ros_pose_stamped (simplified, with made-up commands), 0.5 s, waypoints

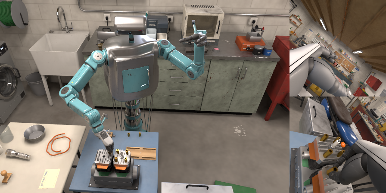R 558 -321 986, 0 0 -100, 94 35 0, 3, tips 15 34 124, 16 58 126, 7 45 70. L 512 151 1552, 27 -96 5, -92 -28 -27, 96, tips 15 12 123, 21 -106 124, 4 -106 125. Base. Camera 1383 -418 2015, -73 28 -62, 36 93 0
right_pose: {position: {x: 0.5578, y: -0.3207, z: 0.9858}, orientation: {x: 0.569, y: 0.822, z: -0.001, w: 0.000}}
right_gripper: {position: 0.0028}
right_thumb: {thumb_x: 0.0152, thumb_y: 0.0336, thumb_z: 0.1242}
right_index: {index_x: 0.0162, index_y: 0.0585, index_z: 0.1256}
right_middle: {middle_x: 0.0066, middle_y: 0.0445, middle_z: 0.0699}
left_pose: {position: {x: 0.5119, y: 0.1514, z: 1.5521}, orientation: {x: 0.488, y: -0.485, z: 0.632, w: 0.356}}
left_gripper: {position: 0.0960}
left_thumb: {thumb_x: 0.0151, thumb_y: 0.0119, thumb_z: 0.1231}
left_index: {index_x: 0.0212, index_y: -0.1056, index_z: 0.1243}
left_middle: {middle_x: 0.0041, middle_y: -0.1061, middle_z: 0.1253}
base: {forward: 0.0000, left: 0.0000, turn_left: 0.000}

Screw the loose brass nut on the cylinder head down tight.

right_pose: {position: {x: 0.5577, y: -0.3207, z: 0.9860}, orientation: {x: 0.570, y: 0.822, z: -0.002, w: 0.000}}
right_gripper: {position: 0.0038}
right_thumb: {thumb_x: 0.0045, thumb_y: 0.0344, thumb_z: 0.1243}
right_index: {index_x: 0.0270, index_y: 0.0594, index_z: 0.1256}
right_middle: {middle_x: 0.0066, middle_y: 0.0444, middle_z: 0.0693}
left_pose: {position: {x: 0.5118, y: 0.1515, z: 1.5521}, orientation: {x: 0.488, y: -0.485, z: 0.632, w: 0.356}}
base: {forward: -0.0001, left: 0.0001, turn_left: 0.000}
